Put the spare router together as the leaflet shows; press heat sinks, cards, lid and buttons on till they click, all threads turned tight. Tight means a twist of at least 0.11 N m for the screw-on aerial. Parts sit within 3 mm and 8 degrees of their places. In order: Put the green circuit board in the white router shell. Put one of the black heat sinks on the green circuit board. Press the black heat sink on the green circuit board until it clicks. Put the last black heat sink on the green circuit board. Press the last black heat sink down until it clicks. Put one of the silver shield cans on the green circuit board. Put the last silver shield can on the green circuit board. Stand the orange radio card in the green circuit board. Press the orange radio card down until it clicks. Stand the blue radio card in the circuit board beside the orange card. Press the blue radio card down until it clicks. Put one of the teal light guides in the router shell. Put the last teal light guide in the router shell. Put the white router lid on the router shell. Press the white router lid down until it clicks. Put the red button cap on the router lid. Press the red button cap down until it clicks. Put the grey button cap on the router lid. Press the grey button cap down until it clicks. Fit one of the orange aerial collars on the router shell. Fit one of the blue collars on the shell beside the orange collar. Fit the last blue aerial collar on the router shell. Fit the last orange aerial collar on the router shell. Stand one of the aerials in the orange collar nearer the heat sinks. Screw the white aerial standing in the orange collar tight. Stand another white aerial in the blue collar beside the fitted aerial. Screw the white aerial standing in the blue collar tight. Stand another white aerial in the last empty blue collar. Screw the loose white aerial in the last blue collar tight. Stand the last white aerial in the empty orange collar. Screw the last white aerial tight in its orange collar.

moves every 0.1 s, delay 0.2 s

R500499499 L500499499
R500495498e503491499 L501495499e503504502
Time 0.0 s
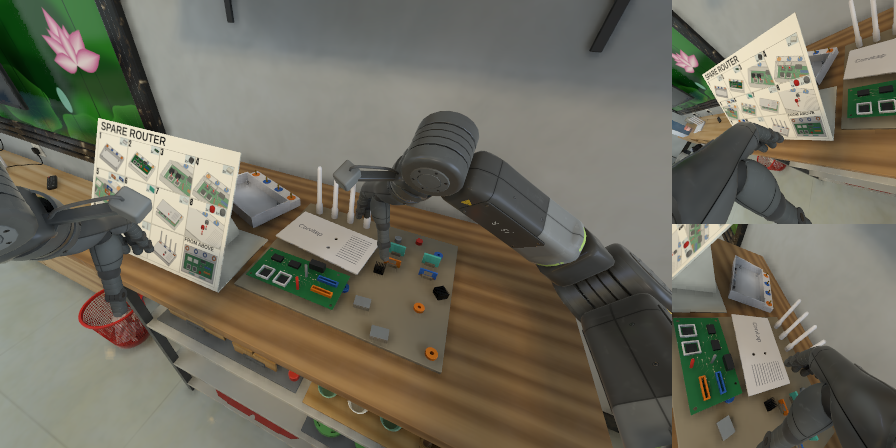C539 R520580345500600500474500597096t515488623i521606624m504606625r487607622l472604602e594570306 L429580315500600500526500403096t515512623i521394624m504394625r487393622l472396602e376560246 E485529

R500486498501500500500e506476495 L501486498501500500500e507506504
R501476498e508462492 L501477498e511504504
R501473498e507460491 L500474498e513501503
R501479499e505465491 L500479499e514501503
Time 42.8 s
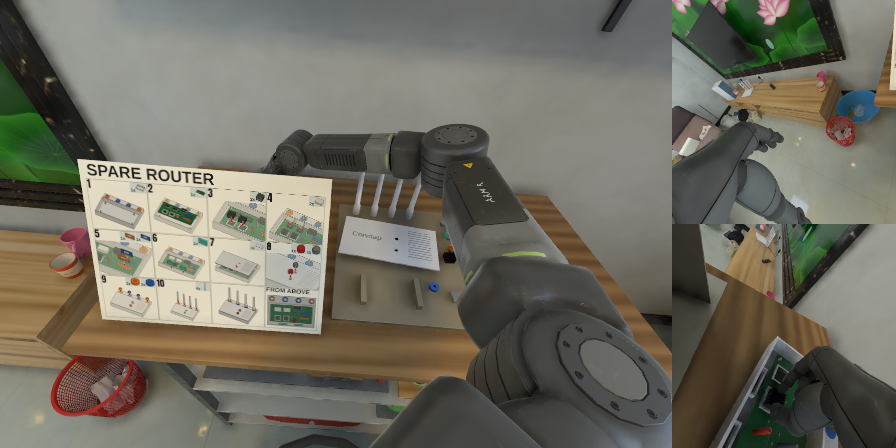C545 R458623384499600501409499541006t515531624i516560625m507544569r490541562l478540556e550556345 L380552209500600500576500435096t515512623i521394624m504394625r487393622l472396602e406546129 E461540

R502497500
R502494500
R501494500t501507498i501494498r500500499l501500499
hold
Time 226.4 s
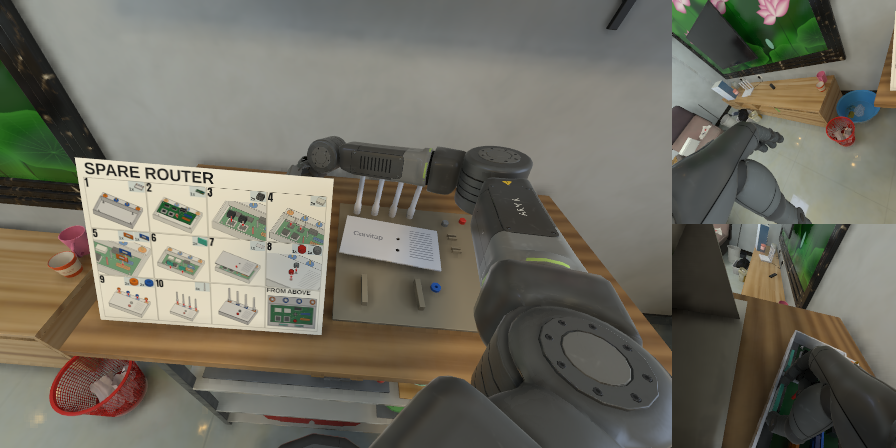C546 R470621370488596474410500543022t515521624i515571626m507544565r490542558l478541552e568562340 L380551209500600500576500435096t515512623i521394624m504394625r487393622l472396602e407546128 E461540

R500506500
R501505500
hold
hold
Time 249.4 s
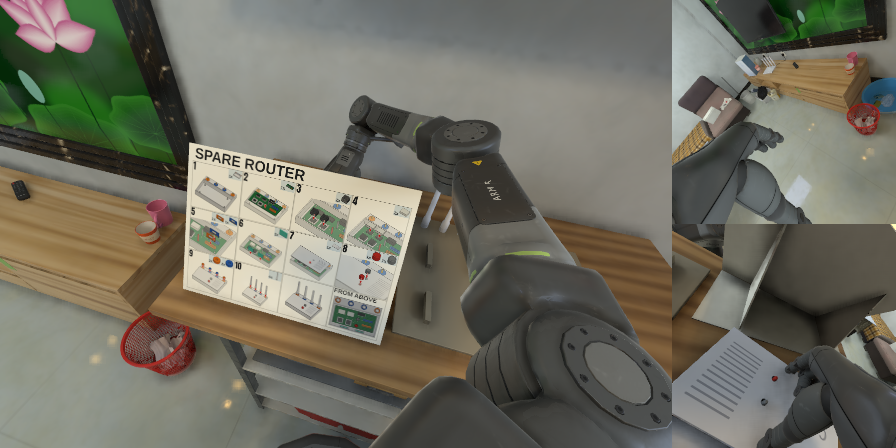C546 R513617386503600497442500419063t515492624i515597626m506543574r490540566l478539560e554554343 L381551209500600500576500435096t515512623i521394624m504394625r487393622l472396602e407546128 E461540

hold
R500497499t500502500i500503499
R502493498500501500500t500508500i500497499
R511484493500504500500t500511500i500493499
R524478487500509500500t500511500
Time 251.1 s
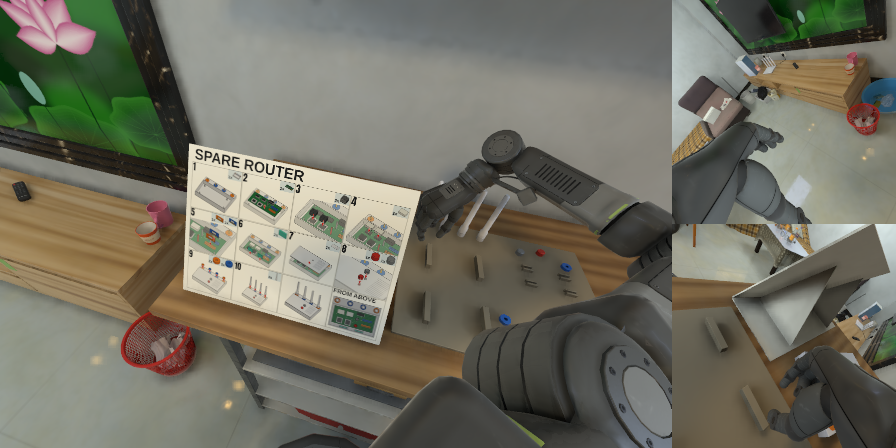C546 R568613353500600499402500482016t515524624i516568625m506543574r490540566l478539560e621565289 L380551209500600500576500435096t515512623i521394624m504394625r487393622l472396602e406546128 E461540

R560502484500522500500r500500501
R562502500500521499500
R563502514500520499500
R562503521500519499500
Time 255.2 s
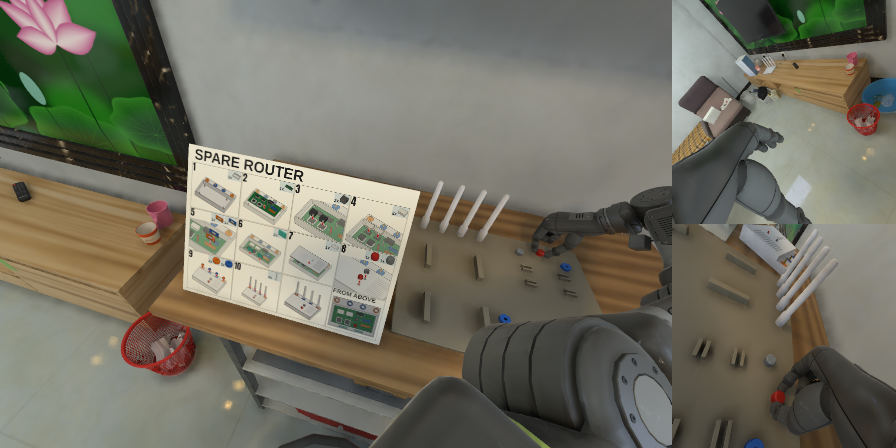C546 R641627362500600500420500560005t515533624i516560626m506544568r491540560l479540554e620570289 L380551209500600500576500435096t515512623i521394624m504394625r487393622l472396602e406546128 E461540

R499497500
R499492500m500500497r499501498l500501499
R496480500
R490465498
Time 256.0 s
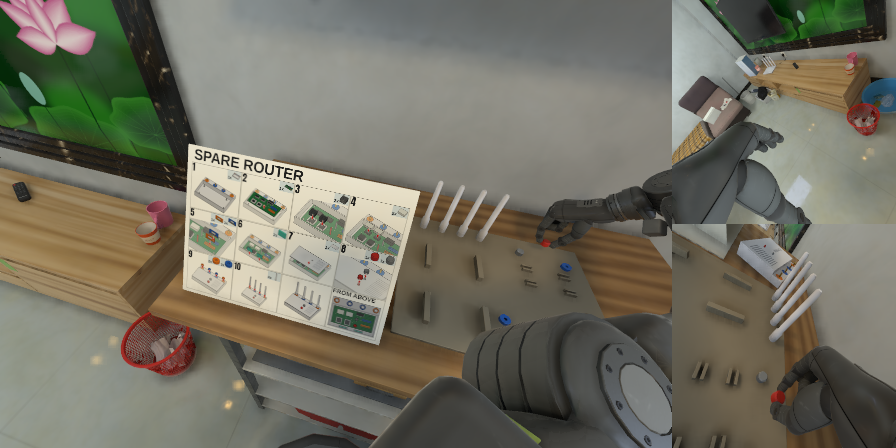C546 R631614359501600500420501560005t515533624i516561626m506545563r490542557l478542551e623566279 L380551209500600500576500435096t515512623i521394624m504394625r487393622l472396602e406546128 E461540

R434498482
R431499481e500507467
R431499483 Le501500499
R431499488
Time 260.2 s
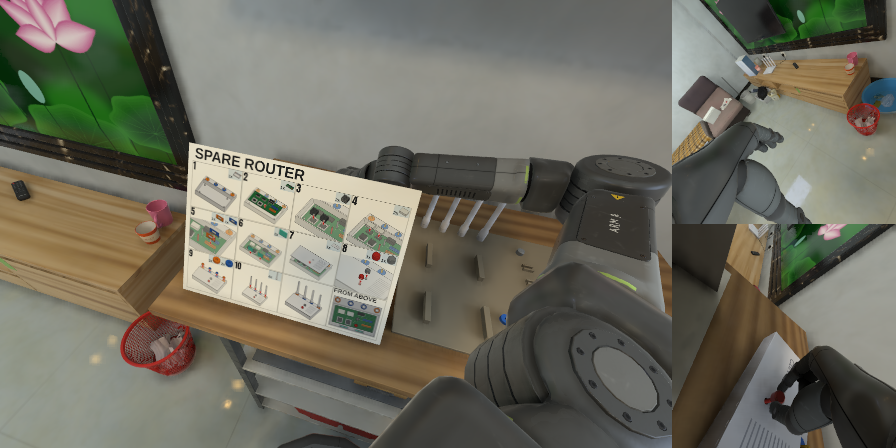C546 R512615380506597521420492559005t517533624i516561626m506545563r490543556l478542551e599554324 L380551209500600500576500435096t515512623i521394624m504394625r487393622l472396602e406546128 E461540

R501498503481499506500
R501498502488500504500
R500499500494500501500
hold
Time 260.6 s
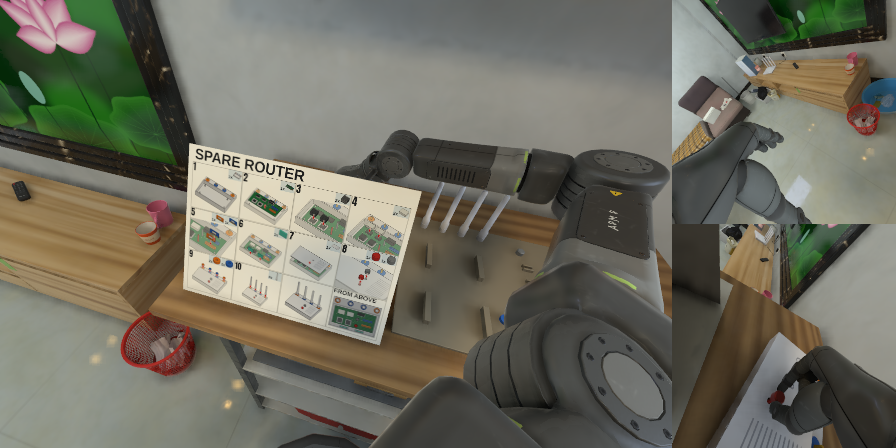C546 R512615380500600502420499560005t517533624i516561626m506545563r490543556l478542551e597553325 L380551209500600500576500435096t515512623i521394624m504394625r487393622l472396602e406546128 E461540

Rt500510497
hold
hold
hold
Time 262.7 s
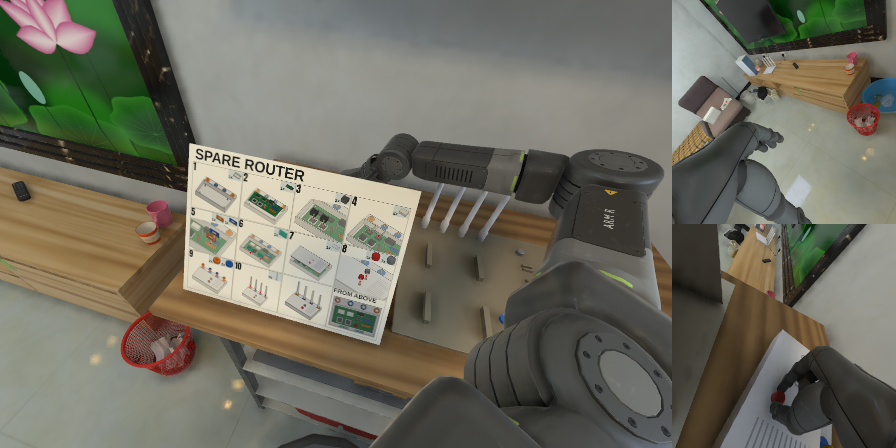C546 R512618380500600500420499560005t516533624i516560626m506545563r490543556l478542551e596553325 L380551209500600500576500435096t515512623i521394624m504394625r487393622l472396602e406546128 E461540

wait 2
Rt501508498i501491497
Rt500504499i500496499
R500498500t500499500i500501500
R500497500t500499500
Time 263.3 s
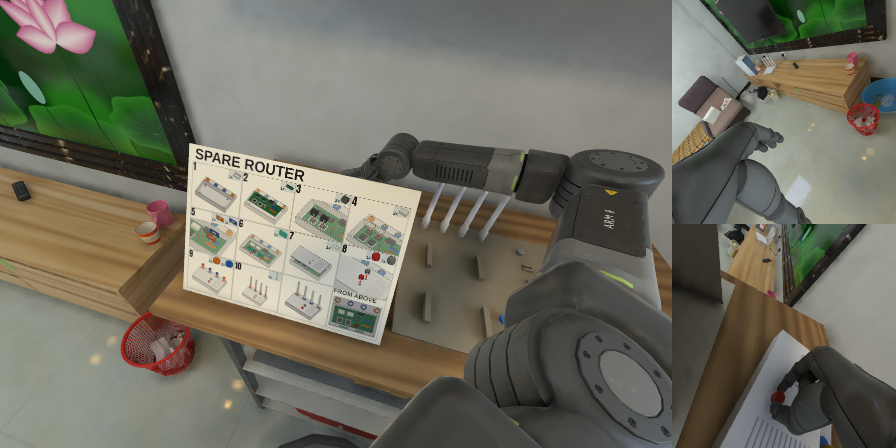C546 R512618380500600500420499560006t516532624i516561626m506545563r490543556l478542551e597553325 L380551209500600500576500435096t515512623i521394624m504394625r487393622l472396602e406546128 E461540

R499493501t500498500i500502500
R500490500t500498500i500502500
R503489498t500496500i500504500
R507491494t500497500i500504500m500499503r500498502l500499501
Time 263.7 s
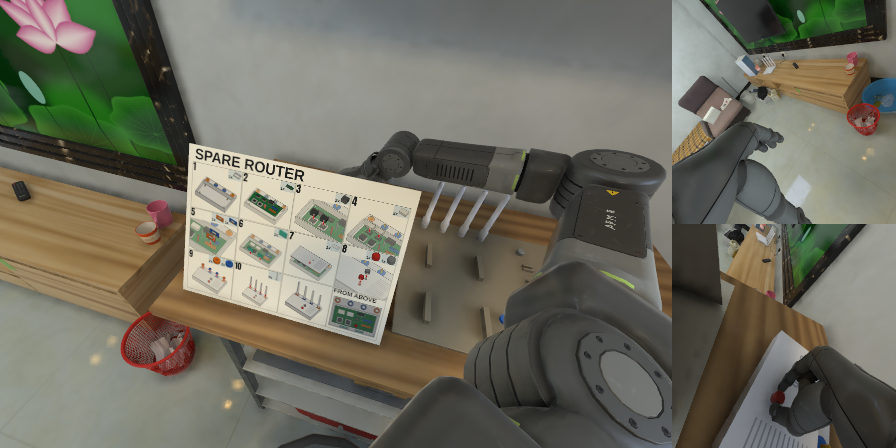C546 R512616380500600500420500560009t516530624i516563626m506545563r490543556l478542551e597553325 L380551209500600500576500435096t515512623i521394624m504394625r487393622l472396602e406546128 E461540

R509494493i499503500m500499506r500499504l500499503
R509497493m500500507r500497504l500499503
R505500496t499500500r500499506l501498506
R502503499i500499499m500500502r500500504l500500503
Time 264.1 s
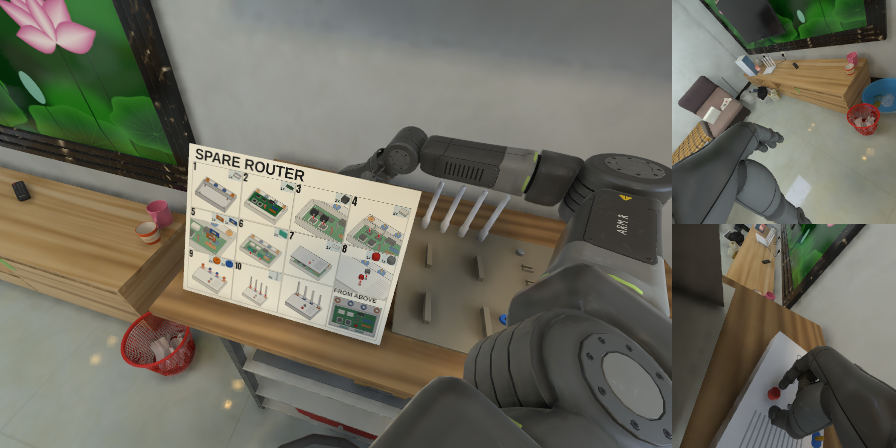C546 R515613377499600500420499560013t516527624i515567626m506544568r490541559l478540554e600553322 L380551209500600500576500435096t515512623i521394624m504394625r487393622l472396602e406546128 E461540

R500506500m500500502r500500504l500500503
R500509500m500500502l500500502
R499510500m500500502r500500502l501499503
R500512500m500500502r500500502l501500501
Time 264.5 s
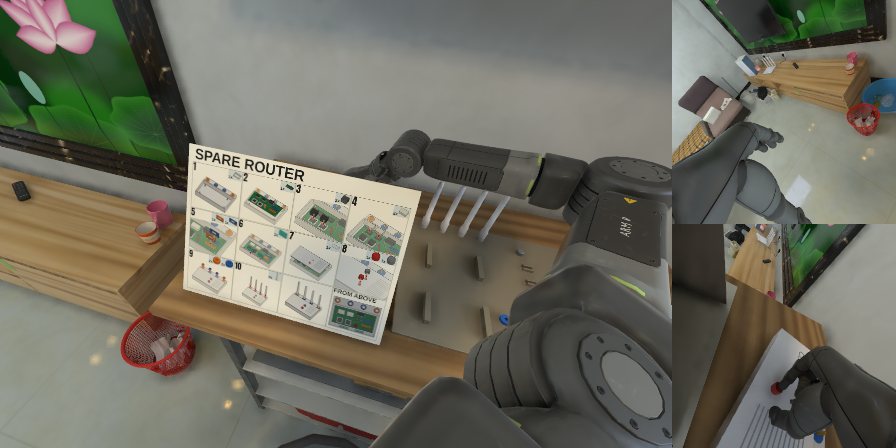C546 R515615377499600500420499560013t515527624i516566625m506544571r490540564l478540558e601554322 L380551209500600500576500435096t515512623i521394624m504394625r487393622l472396602e406546128 E461540

R501514499i499502501m500500502r500500501l500500501
R502515499m500500502
R502515500i499503502
R503514500i499504502
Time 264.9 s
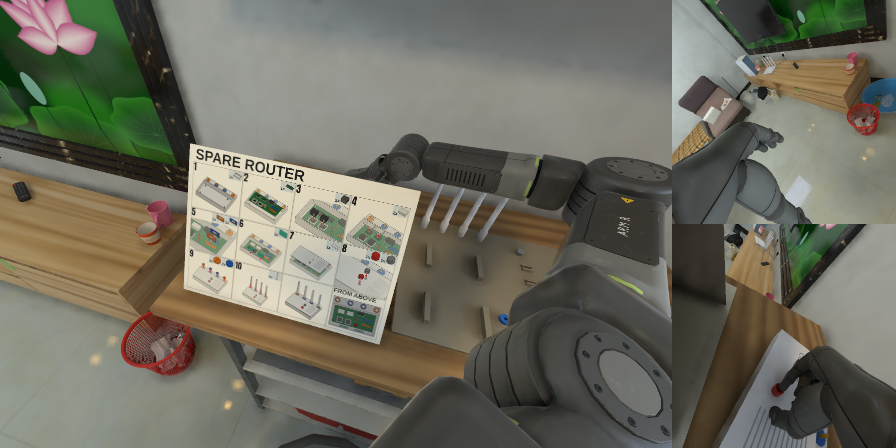C545 R515616378497600502420497560011t515527624i515564624m507544574r490540566l478539560e600554323 L380551209500600500576500435096t515512623i521394624m504394625r487393622l472396602e406546129 E461540

R503510500i499506502
R504506499i499507502
R503500500i499507502
R503495500i499507502
R501495501
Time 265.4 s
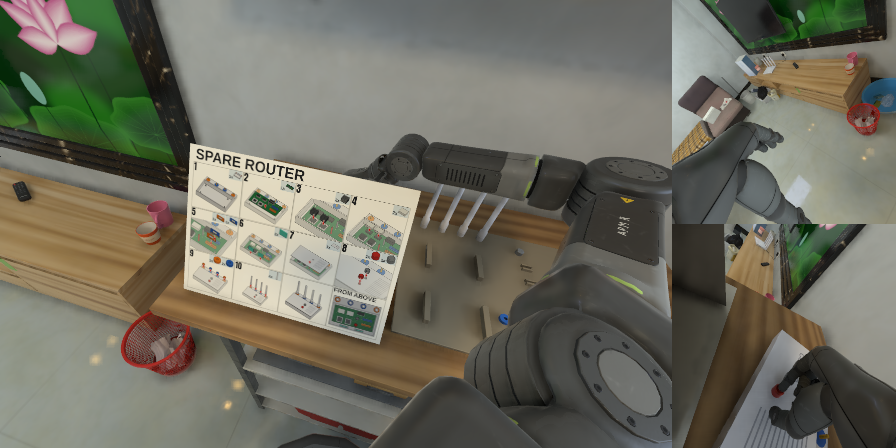C546 R515615377498600501420498560013t515527624i515566625m507544574r490540566l478539560e601554322 L380551209500600500576500435096t515512623i521394624m504394625r487393622l472396602e406546128 E461540

Ri500501500
R499498500i500497499
hold
Ri500498499
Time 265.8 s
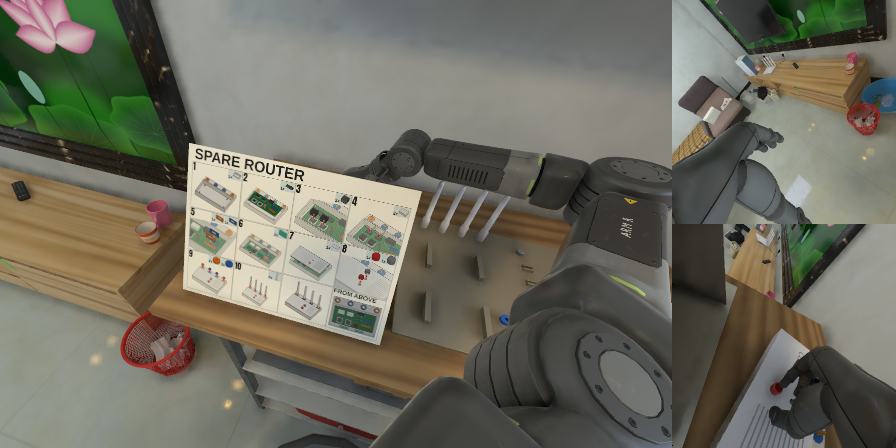C546 R516614377499600500420499560015t515527624i515570626m507544574r490540566l478539560e601554321 L380551209500600500576500435096t515512623i521394624m504394625r487393622l472396602e406546128 E461540

R500498500t500498500i500501500
R500495500
R509493502500499499500
R526492505500497499500
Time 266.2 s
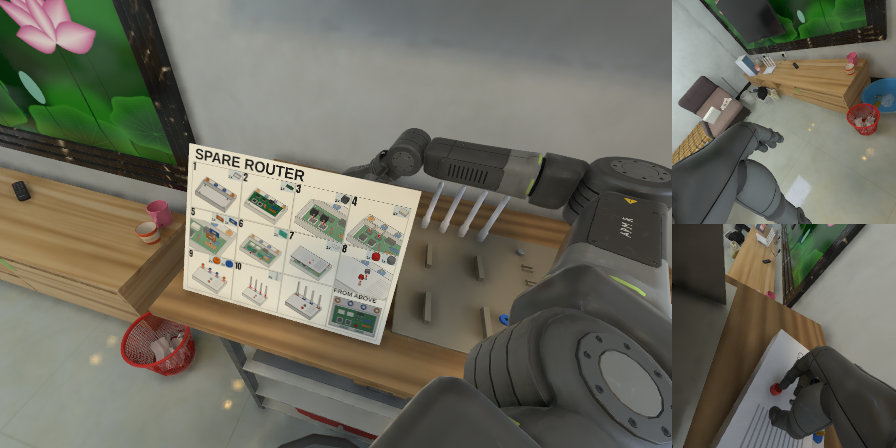C546 R516613377500600500420499560015t515526624i515568626m507544574r490540566l478539560e601554321 L380551209500600500576500435096t515512623i521394624m504394625r487393622l472396602e406546128 E461540

R544495501500495500500
R557498491500493500500
R562502480500491500500e534511455
R563503474500491500500e532514451
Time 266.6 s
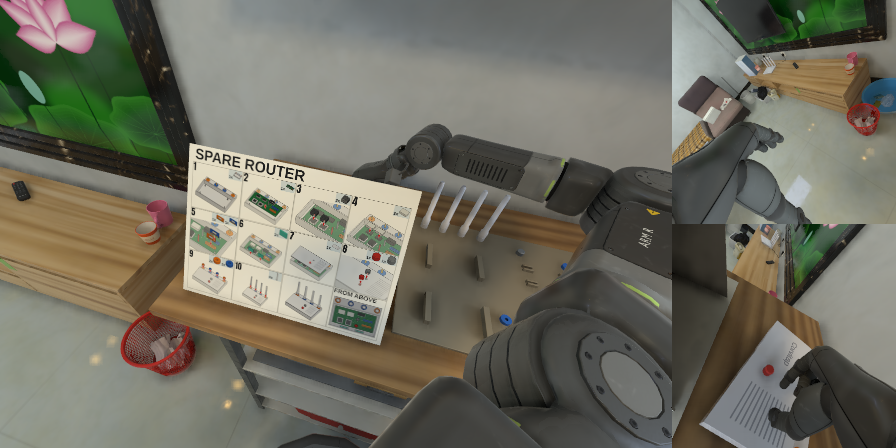C546 R533611375500600500416500554016t515525624i515569626m507544574r490540566l478539560e608555313 L380551209500600500576500435096t515512623i521394624m504394625r487393622l472396602e406546128 E461540

R560504473500491500500e527515450
R559504472499491500500e521514452
R560504472499490499500e517513453
R561503473499491499500e513513456
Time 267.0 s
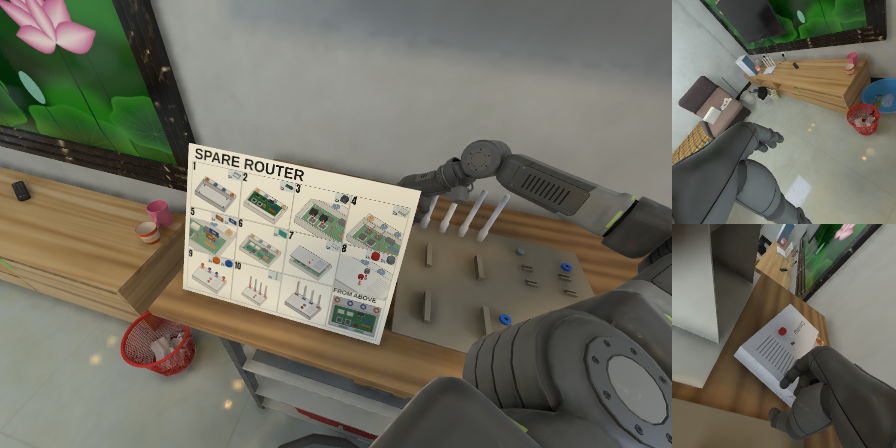C546 R557613365499600500410499543016t515525624i515569626m507544574r490540566l478539560e619561294 L380551209500600500576500435096t515512623i521394624m504394625r487393622l472396602e406546128 E461540

R560503473500491499500
R561504473500491500500
R562504474499490500500
R562503477499491499500e502507477
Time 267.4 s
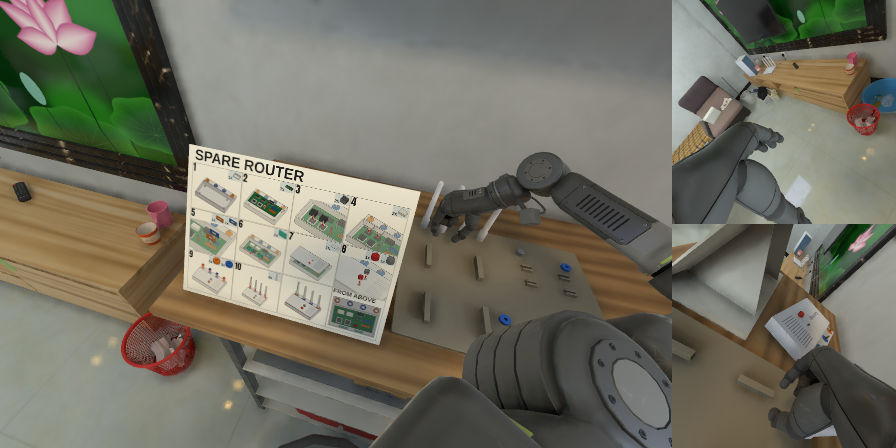C546 R581615354499600501405499532016t515525624i515569626m507544574r490540566l478539560e624566277 L380551209500600500576500435096t515512623i521394624m504394625r487393622l472396602e406546128 E461540

R562503488499491499500e500505491
R563503505500492499500
R561502519499492499500
R556502526499493499500
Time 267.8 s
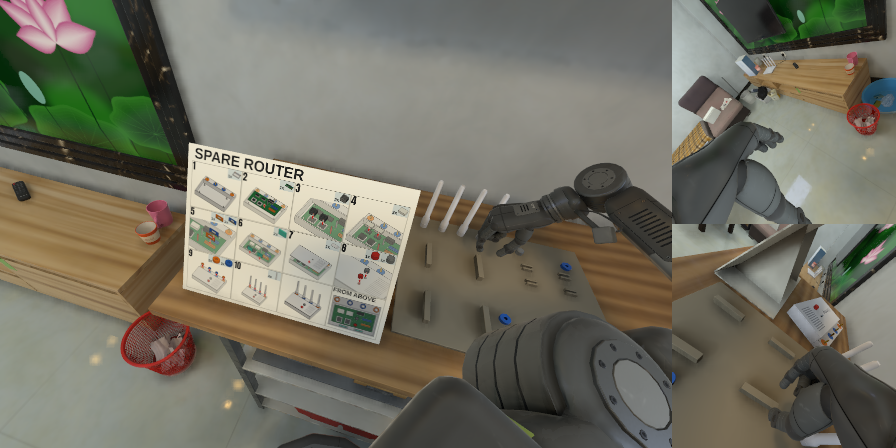C546 R606615351499600501402499521016t515525624i515569626m507544574r490540566l478539560e624567273 L380551209500600500576500435096t515512623i521394624m504394625r487393622l472396602e405546129 E461540

R550502526499494499500
R540501522500495499500
R529500517
R514499510500498498500
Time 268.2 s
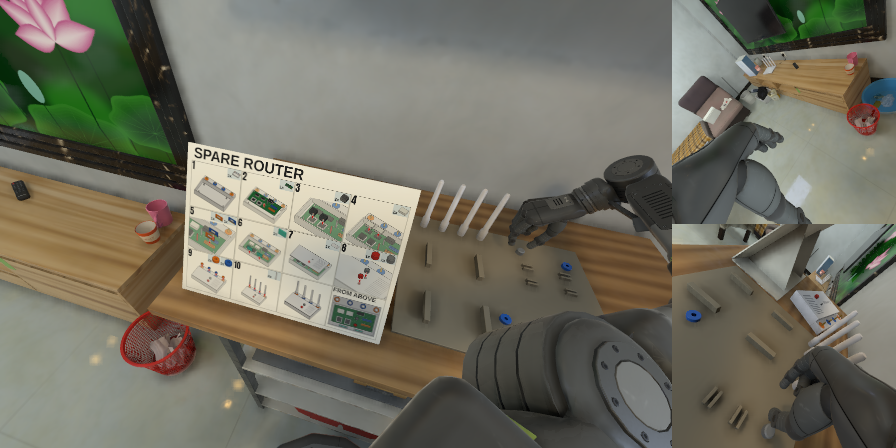C546 R623616359498600500401498514016t515525624i515569626m507544574r490540566l478539560e621563289 L380550209500600500576500435096t515512623i521394624m504394625r487393622l472396602e405546128 E461540

hold
hold
hold
hold
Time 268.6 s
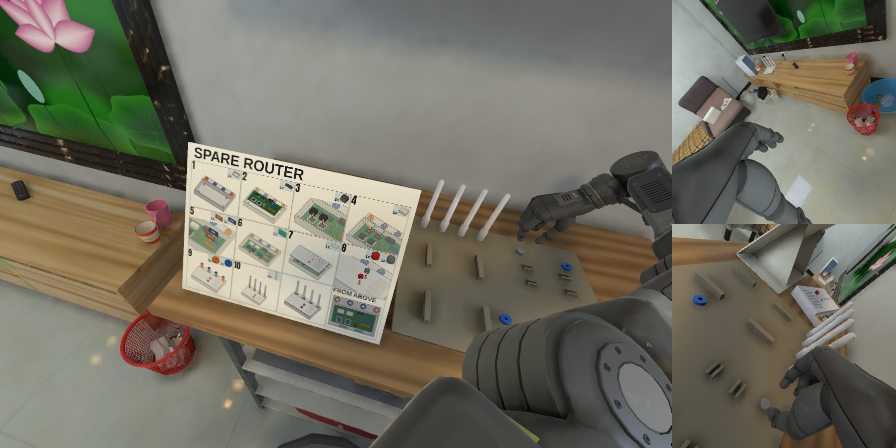C546 R627616361500600500401500512016t515525624i515569626m507544574r490540566l478539560e619562295 L380550209500600500576500435096t515512623i521394624m504394625r487393622l472396602e406546128 E461540

hold
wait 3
R498509501
R498518501
R499523500
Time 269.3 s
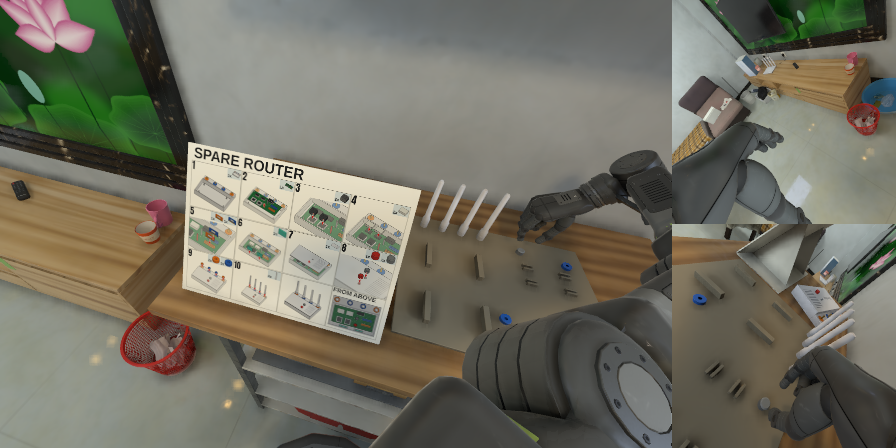C546 R627617361500600500401500512016t515525624i515569626m507544574r490540566l478539560e619562295 L380551209500600500576500435096t515512623i521394624m504394625r487393622l472396602e405546128 E461540

R499521500
R499515500
R499509501
R499504500
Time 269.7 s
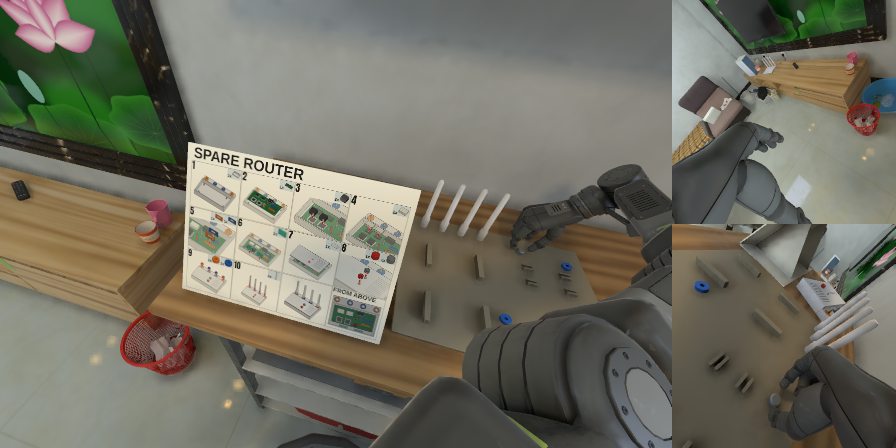C546 R627625361500600500401500512016t515525624i515569626m507544574r490540566l478539560e618565296 L380550209500600500576500435096t515512623i521394624m504394625r487393622l472396602e405546128 E461540

hold
hold
hold
hold
Ri500500499
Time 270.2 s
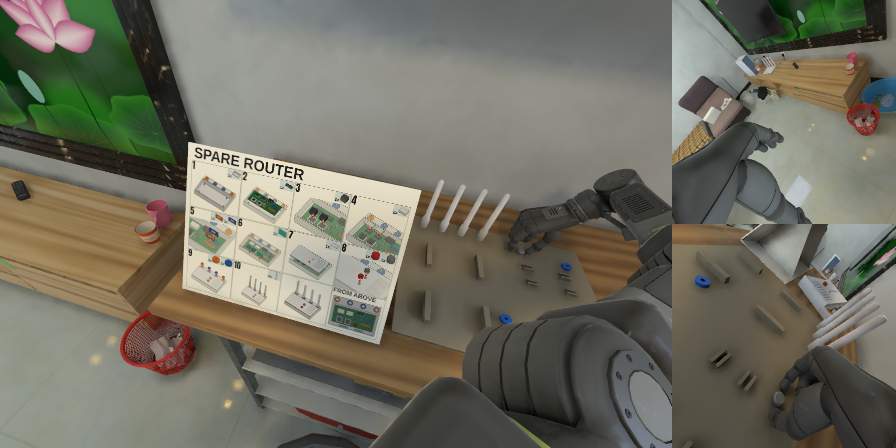C546 R627627361500600500401500512016t515525624i515569625m507544574r490540566l478539560e617565296 L380551209500600500576500435096t515512623i521394624m504394625r487393622l472396602e405546128 E461540

hold
hold
Ri500501500
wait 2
Rt500505500i500497501
hold
Rt500505500i500496500
R499500500t500504500i500493500
Rt500504500
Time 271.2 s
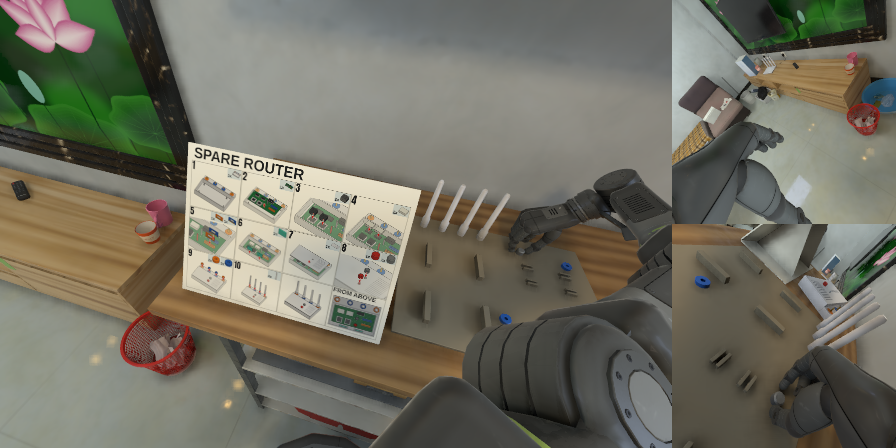C546 R627627361500600500401500512009t515530624i515566626m507544574r490540566l478539560e618565296 L380551209500600500576500435096t515512623i521394624m504394625r487393622l472396602e406546128 E461540

Rt500504500i501494500
Rt500500499
Rt500504499i501493498l501500499
Rt501509497i501489496m500500497r500500497l501500497
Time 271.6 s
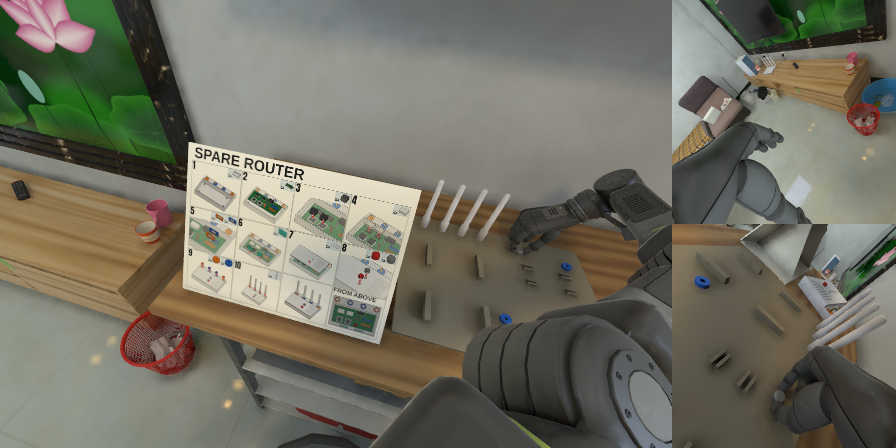C546 R627626361500600500401500512006t515532624i516562626m507544574r490540566l478539560e618565296 L380551209500600500576500435096t515512623i521394624m504394625r487393622l472396602e406546128 E461540

Rt501511497i501489496
Rt502512497m500500497r500500497l501500497
Rm500500497r500500497l501500498
Rt501510497m500500497l500500498
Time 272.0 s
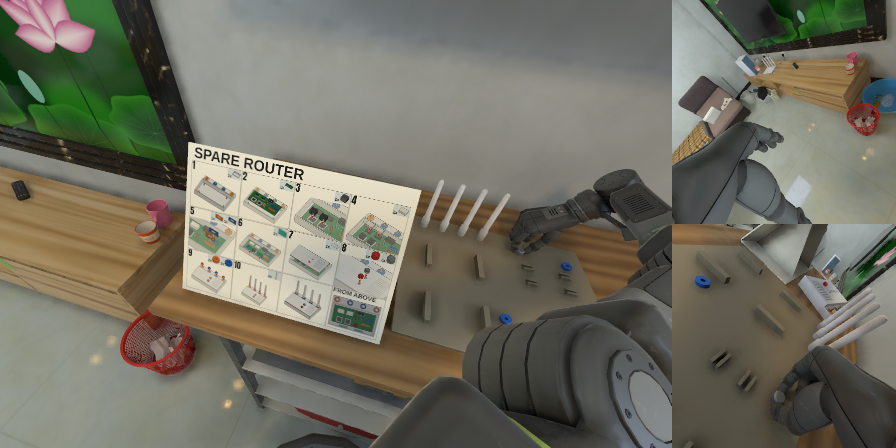C546 R627627361500600500401500512005t515532624i516560625m507544571r490540563l479539556e618565296 L380551209500600500576500435096t515512623i521394624m504394625r487393622l472396602e406546128 E461540

Rm500500497r500500497l500500498
hold
R499499500m500500497r500500497l500501498
R499495500
R498488500
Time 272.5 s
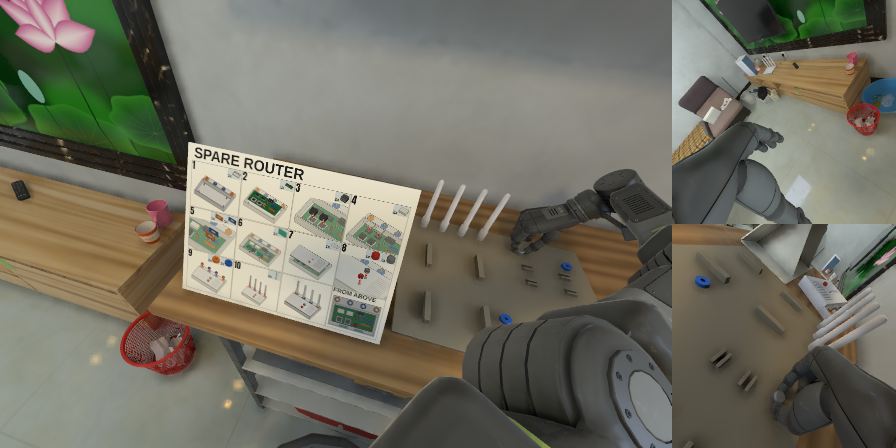C546 R627627361500600500401500512005t515532624i516560625m507544567r491540559l479540554e618565296 L380551209500600500576500435096t515512623i521394624m504394625r487393622l472396602e406546128 E461540

R495473497m500500497r499501498l500501498
R489463492
R476468482500499499500
R463481473500498499500m500501499r500502499l500501499
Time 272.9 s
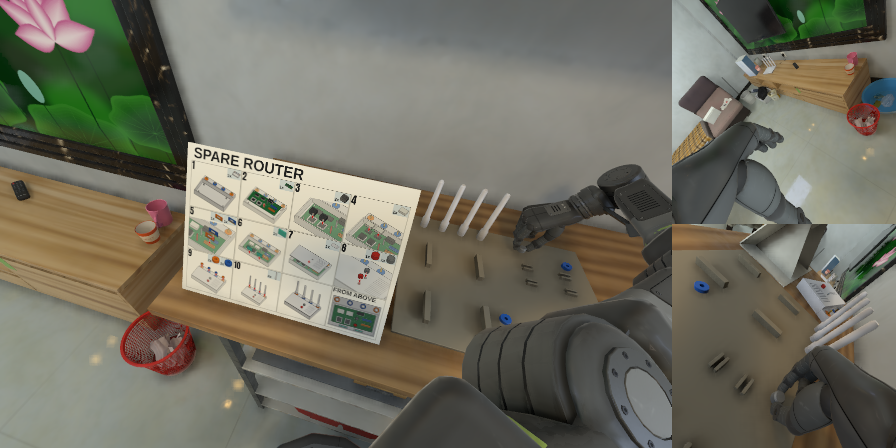C546 R626620360500600500401500512005t515532624i516560625m507544564r490541557l479541552e620563292 L380550209500600500576500435096t515512623i521394624m504394625r487393622l472396602e405546128 E461540

R450492476500497500500
R441496488500497501500
R436499502499496501500
R434500510499496501500
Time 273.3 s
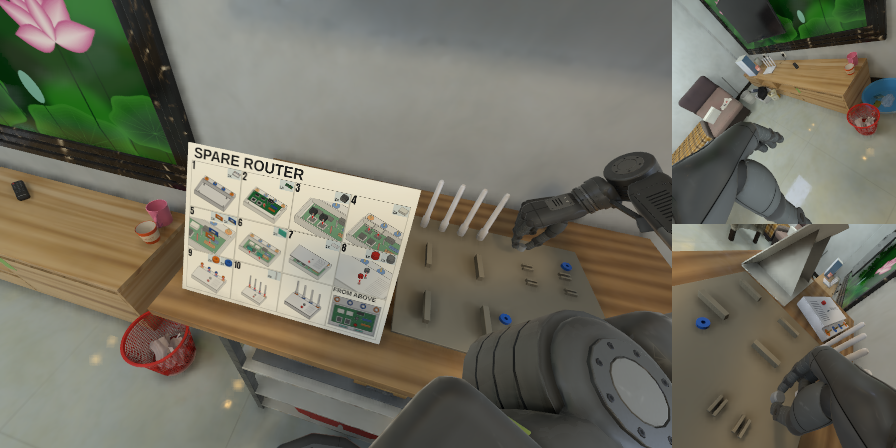C546 R608613352501600501400501509005t515532624i516560625m507545563r490543556l478542551e624564279 L380551209500600500576500435096t515512623i521394624m504394625r487393622l472396602e405546129 E461540

R435499515500496501500e496501520
R435499516500496501500e495499524
R435498516500495501500e491497528
R435498515500495501500e490494532
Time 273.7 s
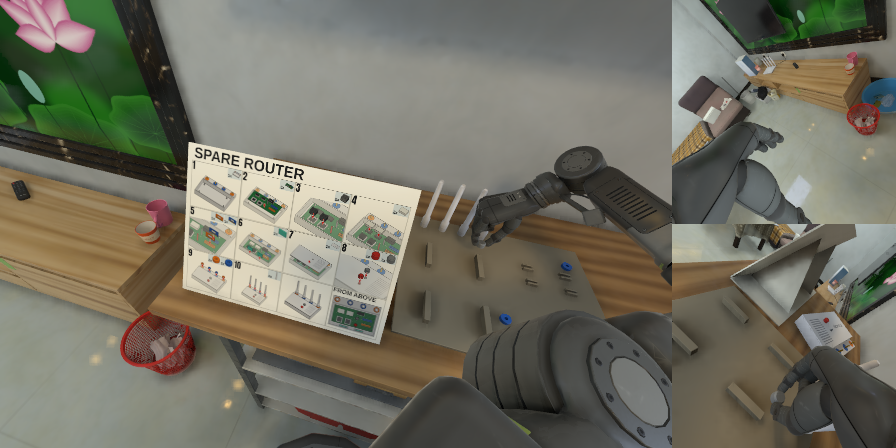C546 R587613355501600500400501504005t515532624i516560625m507545563r490543556l478542550e622564285 L380551209500600500576500435096t515512623i521394624m504394625r487393622l472396602e406546128 E461540

R437498516500496500500e487492535
R437499517500496500500t502511497
R438499521501496501500
R441498527501496501500
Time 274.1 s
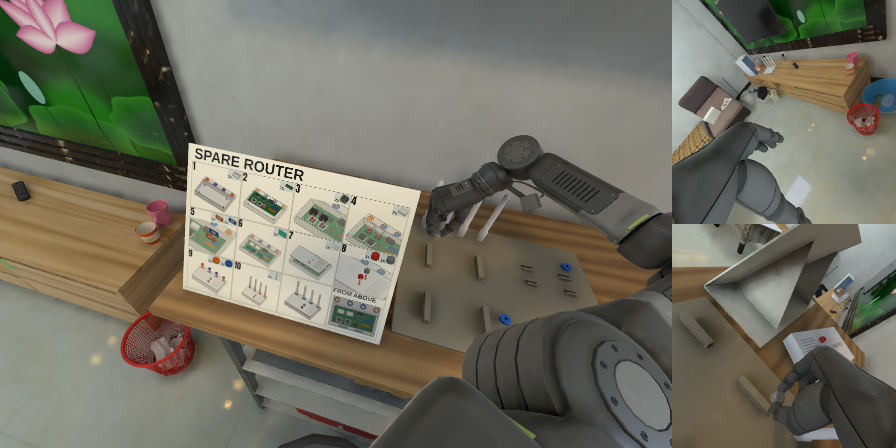C546 R558613362501600499400501497005t515532624i516560625m507545563r490543556l478542550e617560299 L380551209500600500576500435096t515512623i521394624m504394625r487393622l472396602e406546128 E461540

R443498533500496500500
R446499536500496500500
R446499538500496500500
R447499538501496501500e451485543
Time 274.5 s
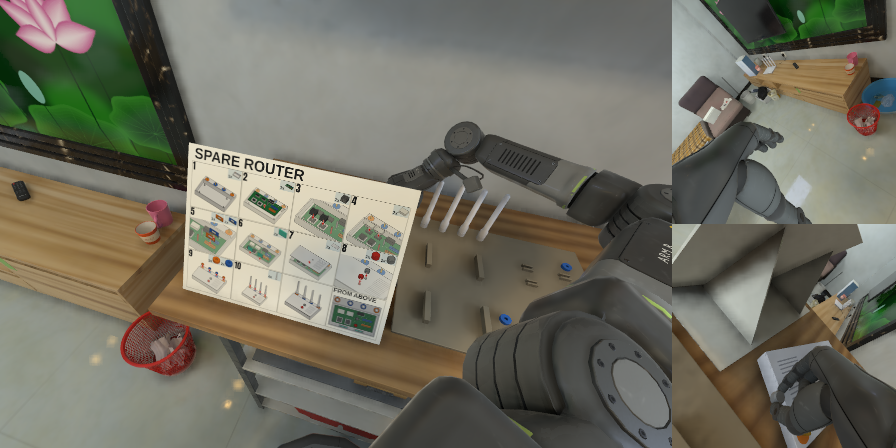C546 R536613374501600499400500491005t515532624i515560625m507545563r490543556l478542550e604554318 L380551209500600500576500435096t515512623i521394624m504394625r487393622l472396602e406546128 E461540

R455501531501497501500e455488535
R469505521501498500500
R485506511
hold
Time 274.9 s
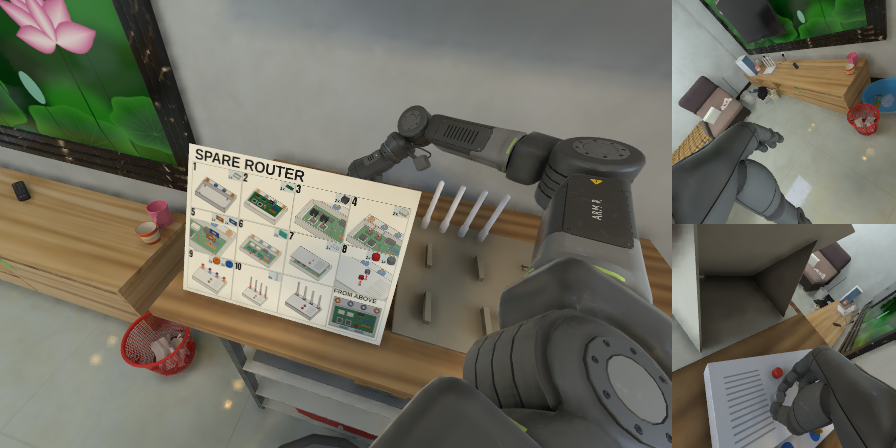C546 R519614385500600499401500487005t515532624i515560625m507545563r490543556l478542550e587550332 L381551209500600500576500435096t515512623i521394624m504394625r487393622l472396602e406546128 E461540

R500500501
hold
hold
hold
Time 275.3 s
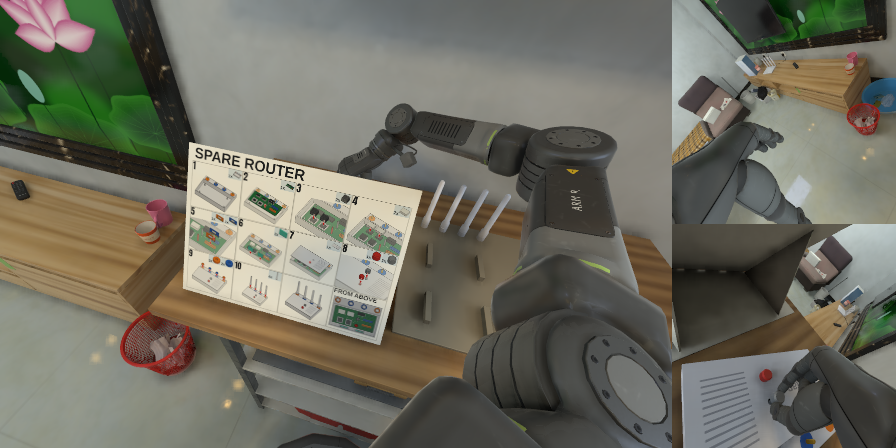C546 R517614387500600500401500487005t515532624i515560625m507545563r490543556l478542550e585550333 L381551209500600500576500435096t515512623i521394624m504394625r487393622l472396602e406546128 E461540

R500502501500499500500
R500504501
R500505501
R500505500
R500505500
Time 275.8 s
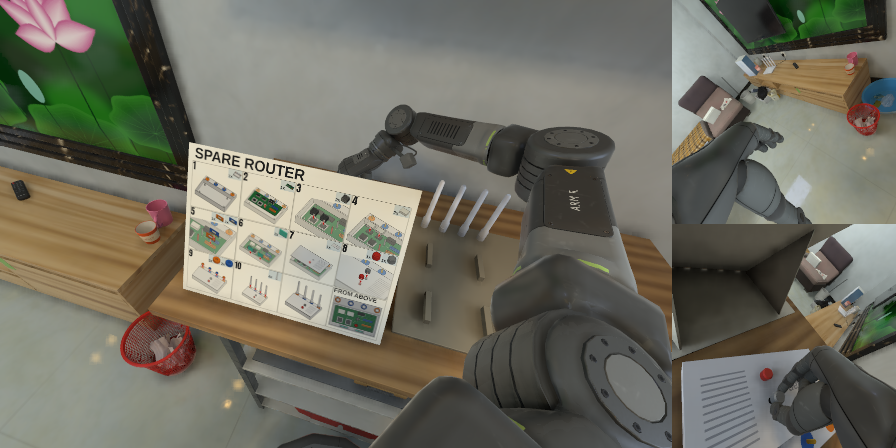C546 R517616387500600500401500486005t515532624i515560625m507545563r490543556l478542550e584550333 L381551209500600500576500435096t515512623i521394624m504394625r487393622l472396602e406546128 E461540

R499505500
hold
hold
R500499500
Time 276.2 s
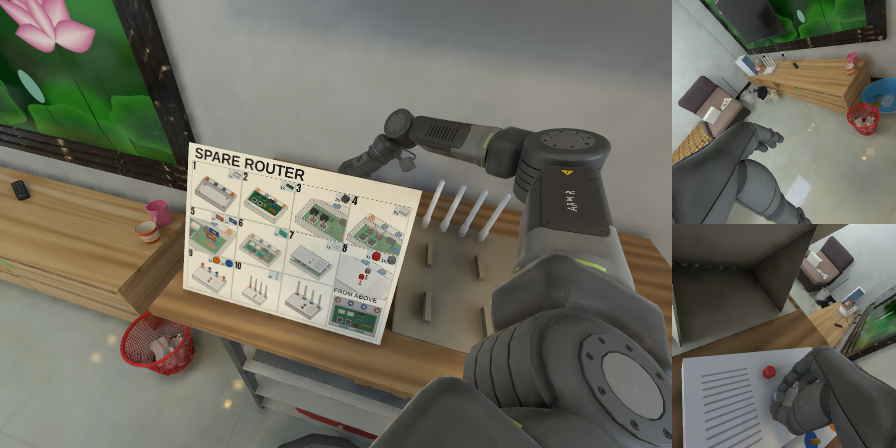C546 R517618387500600500401500486005t516532624i516560625m507545563r490543556l478542550e584551334 L381551209500600500576500435096t515512623i521394624m504394625r487393622l472396602e406546128 E461540

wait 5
Rt501506499i501495499
R500498500t500501500i500499500
Rt500499500i500501500
R499497500t500499500i500501500
R499493500t500498500i500502500
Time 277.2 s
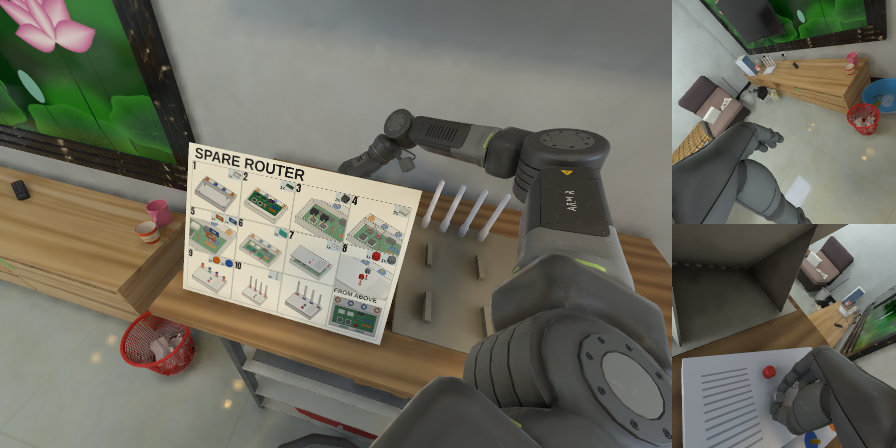C546 R517617387500600500401500486007t516531625i515561626m507545563r490543556l478542550e584551334 L381551209500600500576500435096t515512623i521394624m504394625r487393622l472396602e406546128 E461540

R500489500t500497500i499502500
R505489500t500496500i499503500
R509491501t500498500i500503500m500501503r500498503l500499501
R512495501m500499507r500498506l501498505
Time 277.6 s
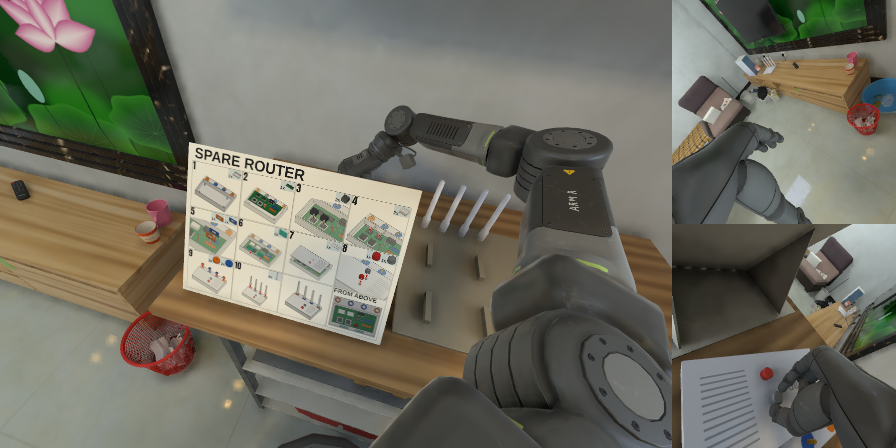C546 R518614387500600500401500486012t515528625i515564626m507545563r490543556l478542550e585550333 L381551209500600500576500435096t515512623i521394624m504394625r487393622l472396602e406546128 E461540

R512498502m500499504r500499505l500498504
R508500501m499499506r500500503l501499506
R503502500m499499505r500500502
R500505500r500500502l501499504
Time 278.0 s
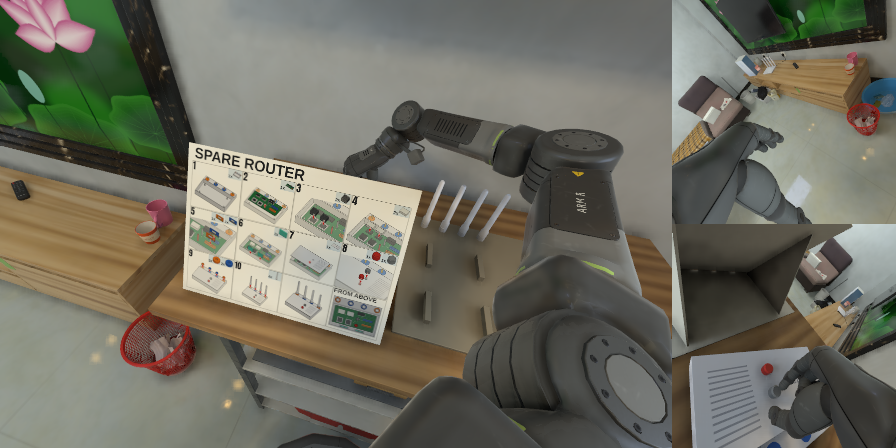C546 R522613388500600500401500486013t515527625i515566626m507544569r490541561l478540555e587550332 L381551209500600500576500435096t515512623i521394624m504394625r487393622l472396602e406546128 E461540

R499509500m500500502r500500502l500500502
R499510500m500500502r500500502
R501512500r500500502l500500501
R502514501i499503500
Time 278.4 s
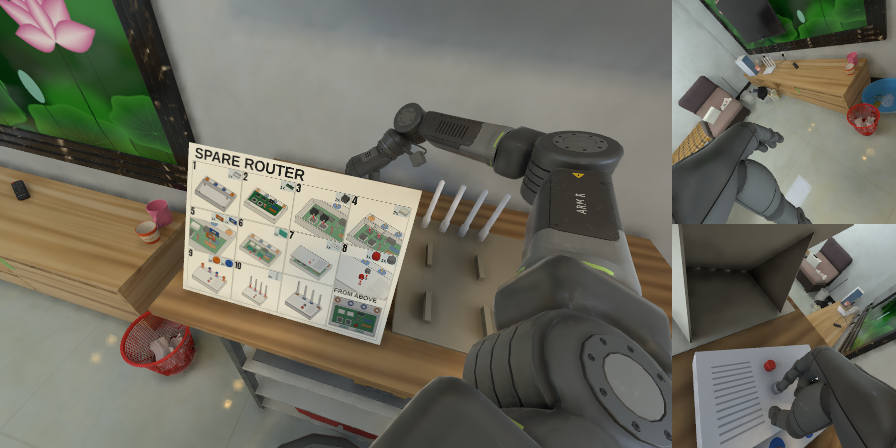C546 R522614388499600500401499486012t515527625i516565625m506543573r490541564l479539559e586551332 L381551209500600500576500435096t515512623i521394624m504394625r487393622l472396602e406546128 E461540

R502515501
Ri499505501
hold
R504510501i498507503
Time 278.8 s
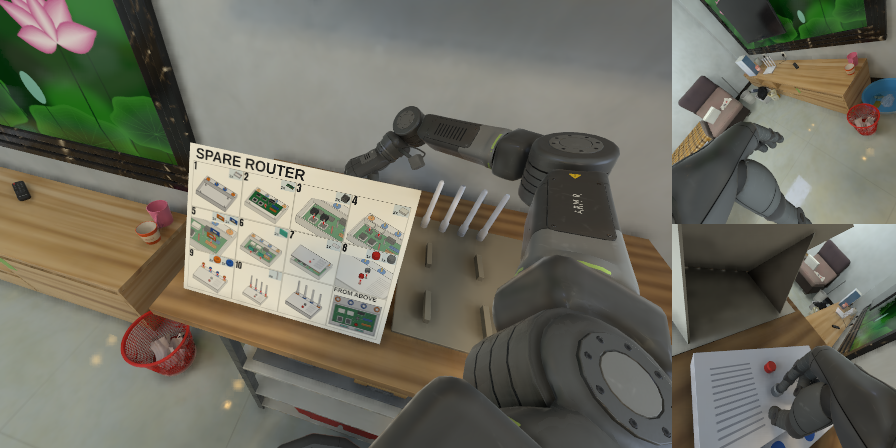C546 R521615388498600500401498486011t515527625i516563624m506543574r490541565l479539560e586552333 L380551209500600500576500435096t515512623i521394624m504394625r487393622l472396602e406546129 E461540

R504505501i498508503
R503500501i498508503
R502495501i499507502
R500495501i499506501
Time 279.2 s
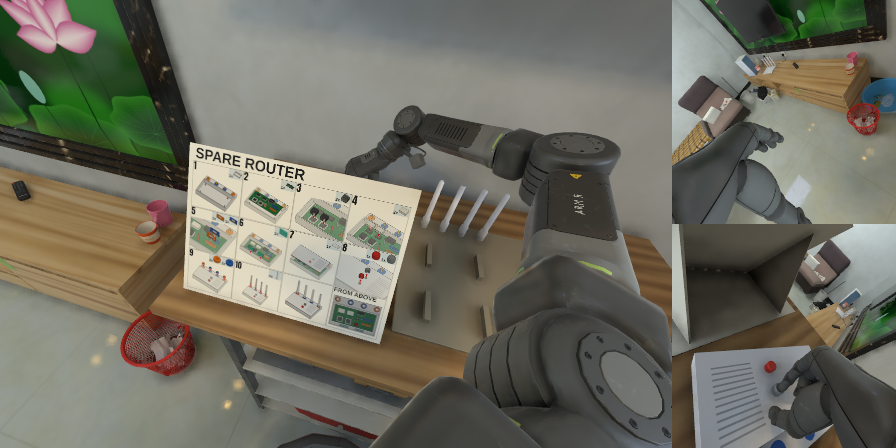C546 R522614388499600500401499486013t515527625i515568626m506543574r490541565l479539560e587551332 L380551209500600500576500435096t515512623i521394624m504394625r487393622l472396602e406546128 E461540

Ri500501500
Ri501497499r500499501
R500499500i501496499
hold
